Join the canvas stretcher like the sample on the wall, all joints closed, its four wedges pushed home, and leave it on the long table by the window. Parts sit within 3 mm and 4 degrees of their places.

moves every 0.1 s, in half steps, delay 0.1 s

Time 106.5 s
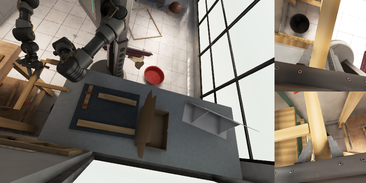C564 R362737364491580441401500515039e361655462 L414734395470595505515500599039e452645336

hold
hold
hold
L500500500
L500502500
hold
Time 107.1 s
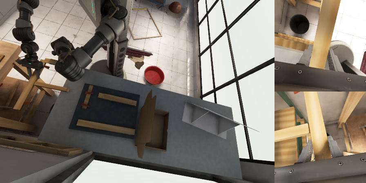C564 R362737364491580441401500515039e361655462 L412734396470595505515500599039e450645337

hold
hold
L500502500
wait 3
L502498500
L504494500
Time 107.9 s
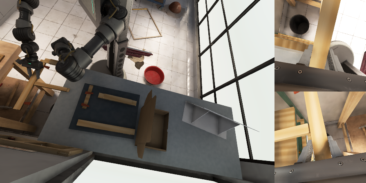C564 R362737364491580441401500515039e361655462 L412734395469595505515500599039e451645337

L510494499
L516496499
L518500498
L516502499
L510508499
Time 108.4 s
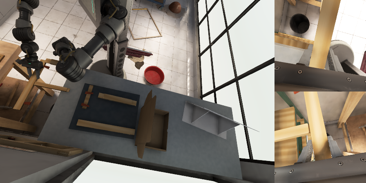C564 R362737364491580441401500515039e361655462 L414734395470595505515500599039e452645336

L504512500
L500514500
L500512502
L500508500
hold
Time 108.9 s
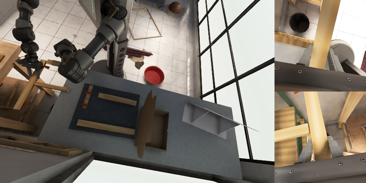C564 R362737364491580441401500515039e361655462 L416736395470595505515500599039e453647336

hold
hold
L494498501
L490498503
L488498503
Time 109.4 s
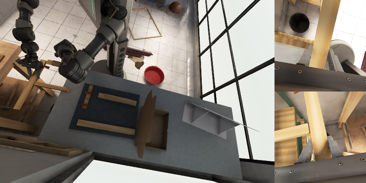C564 R362737364491580441401500515039e361655462 L415737395470595505515500599039e453648336

L492498501
L494498501
L494498501
hold
hold
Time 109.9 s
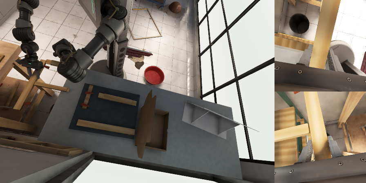C564 R362737364491580441401500515039e361655462 L413737395470595505515500599039e452648337

hold
L492500501
L482500502
L473498506
L471498506
L472498504
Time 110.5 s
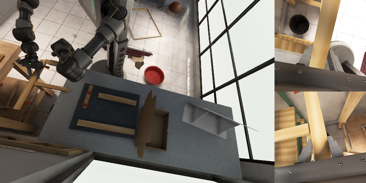C564 R362737364491580441401500515039e361655462 L410737396470595505515499599039e450648338

L478500504
L484498503
L488498503
L492498501
hold
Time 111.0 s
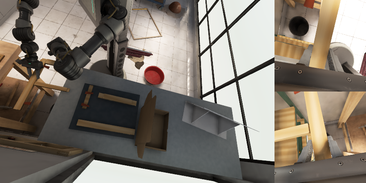C564 R362737364491580441401500514039e361655462 L405737396470595505515499599039e448647339

hold
L498498500
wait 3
L500500502500500500515
hold
hold
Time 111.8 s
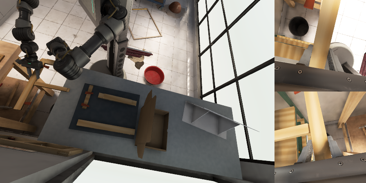C564 R362737364492580441401500514039e361655462 L404737397470595505515499599040e447647340

hold
L502496500
L502474500
L502450498
L510434495e495442490
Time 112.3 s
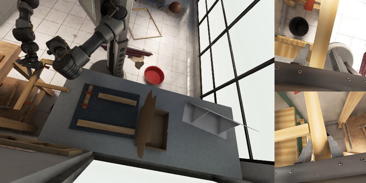C564 R362737364491580441401500515039e361655462 L404735397470595505515499599054e447646340

L523434488e505440484
L553454472e537460465
L580476457500500500500e571482450
L601492445e598492440
L608496441e615500442
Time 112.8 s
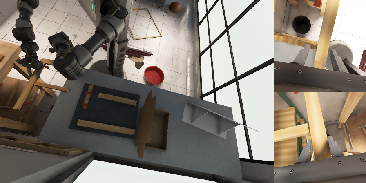C564 R362737364491580441401500515039e361655462 L415722391470595505515499599054e453636333

L608502441e631508447
L609508443e651516449
L608516441e666518462
L608522441e681518476
L608522441e690510490
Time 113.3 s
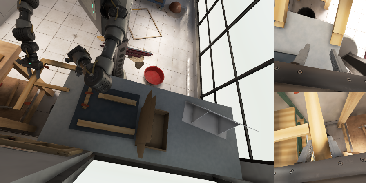C564 R362737364491580441401500515039e361655462 L441724376470595505515499599054e486638321

L608518441e692496507
L607506443
L607494443
L605480443
L608474441500502500500
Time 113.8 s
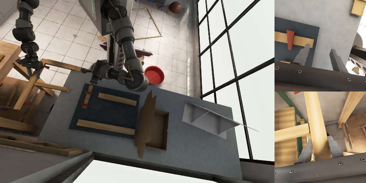C564 R362737364491580441401500515039e361655462 L467726362470595505515499599054e531636323

L608474439
L608482441
L608488441e611460586
L608494441e595468585
L608498441498500500500e577472579
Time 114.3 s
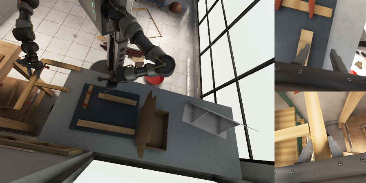C564 R362737364491580441401500515039e361655462 L491722349470595506516499599054e565624342

L605500443e562476570
L605500443e549478560
L599500446500500500500e534484547
L578510459
L548518474
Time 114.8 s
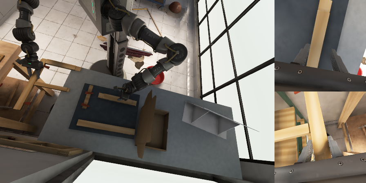C564 R362737364491580441401500515039e361655462 L518721334469595505516500599054e580619358

L523516486
hold
hold
hold
L494518503
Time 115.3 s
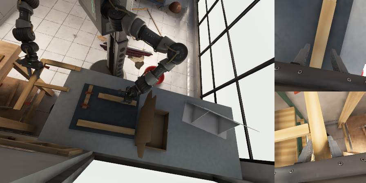C564 R362737364491580441401500515039e361655462 L523724331469595505516500599054e581618359

L490536503
L486546501
L488540501
L492534501
L494530501
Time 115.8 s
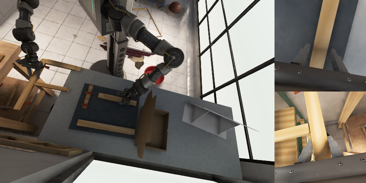C564 R362737364491580441401500515039e361655462 L520732332470595505516500599054e577621355

L498518502
hold
hold
L500498502500500500460
L500498502500500500460
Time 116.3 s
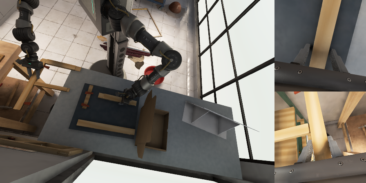C564 R362737364491580441401500515039e361655462 L520736332469595505516500599054e575622352

L500500502500500500460
L500500500500500500460
L500500500500500500490
L500500500500500500490
L500500500500500500490
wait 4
R500498500498500500500 L500476500e513494515
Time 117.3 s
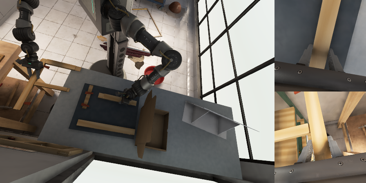C564 R362737364491580441401500515039e361655462 L520735332469595505516500599039e575622352

R500498500496500500500 L498452500e522486526
L486436499e516488523
L468438493
R500498502 L435456484
L408478474
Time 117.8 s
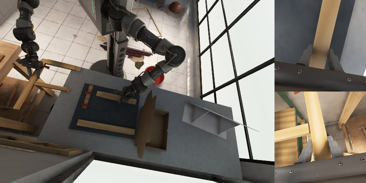C564 R362737364491579440401500515039e361656462 L516724331470595505516500599039e578620356

L388494468
L387498466
L386498468
L386496470
L384496470
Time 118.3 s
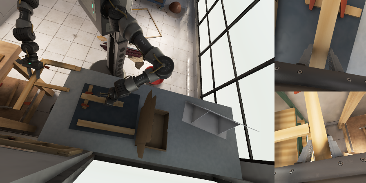C564 R362737364491579440401500515039e360656462 L490722323470595506516499599039e563625340

L384496468
L384496468
L384498468498498502500e400514451
L386498470
L386494468
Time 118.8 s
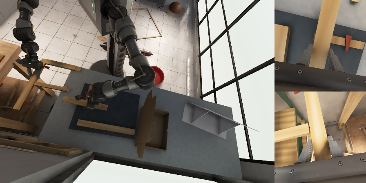C564 R362737364491579440401500515039e360656462 L462722315469595505516500599039e540630326

L386496470500500500500
L386498468
L386498468
L386496468500498500500
L386496468
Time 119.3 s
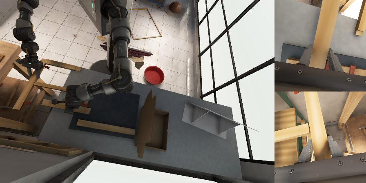C564 R362737364491579440401500515039e360656462 L434722307469595505515499599039e513633319

L386496470
L388498470
L392504471
L418526477
L445550485
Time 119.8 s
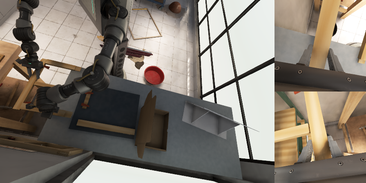C564 R362737364491579440401500515039e360656462 L407722300469595506515499599039e484635321

L477566492
L494564495
L502550498
L504534500
L502518502
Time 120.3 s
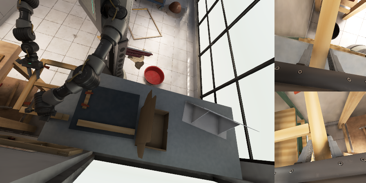C564 R362737364491579440401500515039e360656462 L402736298469595505515499599039e471643326

hold
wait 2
L496498502
L490498503
L488498503
L490498503
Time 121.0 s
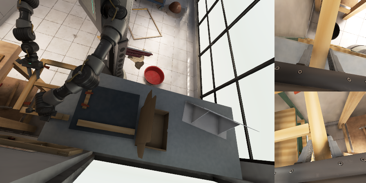C564 R362737364491579440401500515039e360656462 L402737298469595505515500599039e470645327

L490498501
L492498501
hold
L498498502
hold
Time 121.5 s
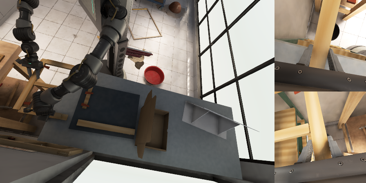C564 R362737364491579440401500515039e361656462 L399737299469595505515500599039e468645328

hold
hold
L492500501
L484500503
L473498506
L469498507
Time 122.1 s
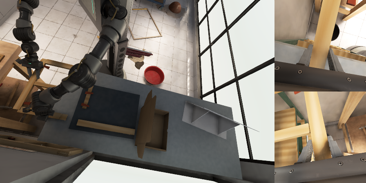C564 R362737364491579440401500515039e361656462 L398737299469595505515500599039e466645328

L473498506
L480498504
L486498503
L490498501
L494498501
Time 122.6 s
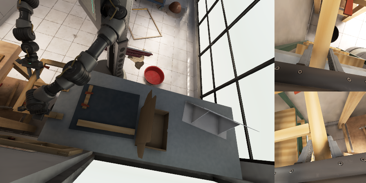C564 R362737364491579440401500515039e361656462 L392737300469595505515499599039e459646332

L496498502
hold
hold
L500500500500500500515
hold
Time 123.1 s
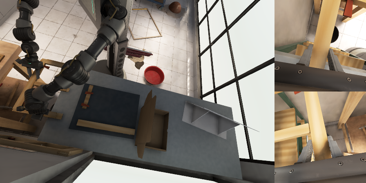C564 R362737364491579440401500515039e361656462 L391737300469595505515500599039e457646333

hold
hold
R502498500498498500500
hold
hold
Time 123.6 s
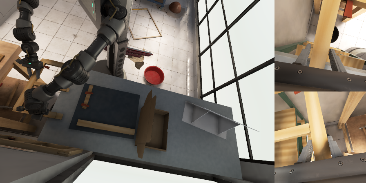C564 R362737364491579440401500514039e361656462 L391737300469595505515500599054e457646333

hold
L500494500
L500472500
L502448500500498500500
R500496502 L508430499500494500500
L518430498500486498500
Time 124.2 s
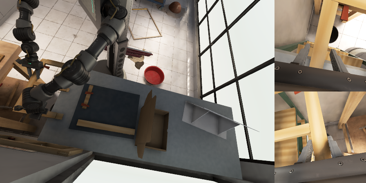C564 R362737364491579440401500514039e361656462 L391731300469595505514500599054e459643331

L541446492502468498500
R500498500 L562466485502450496500
L578482481503438494500
L580488481503436494500e576490477
L578492483503438494500
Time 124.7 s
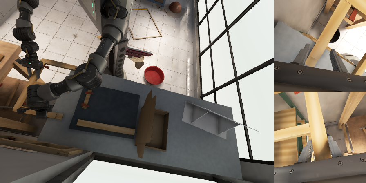C564 R362737364491579439401500514039e360656463 L403721297472596495479499598054e475636323

L578492483503436494500
L578494483505436494500
L580494483505436494500
L580494483505436494500
L578494485503436494500
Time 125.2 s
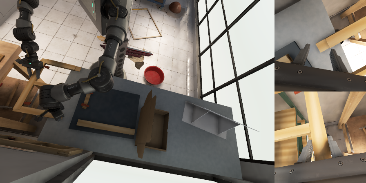C564 R362737364491579439401500514039e361656463 L422720292482597486432498573054e490635320

L575496486502438496500
L573496486504438496500
L574496484504436498500
L571498486504436498500
L571498488504436498500e532486499
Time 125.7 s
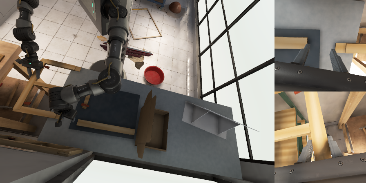C564 R362737364491579439401500514039e361656463 L439719289492598482406499534054e499635319

L571500488504436498500e530480499
L569498488504436498500e524480498
L567500490504436498500e526486500
L565500490504436498500e520484500
L563502489502436498500e522486502
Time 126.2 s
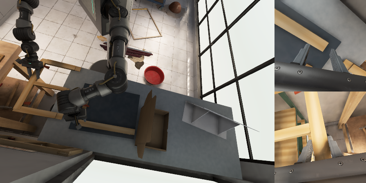C564 R362737364491579439401500514039e360656463 L457719286503599484403499475054e507632319

L559502491500438498500e514486499
L557502493498438496500e512486501
L555502493497436494500e504486500
L553502493497436494500e496484498
L549504492497436494500e496486502
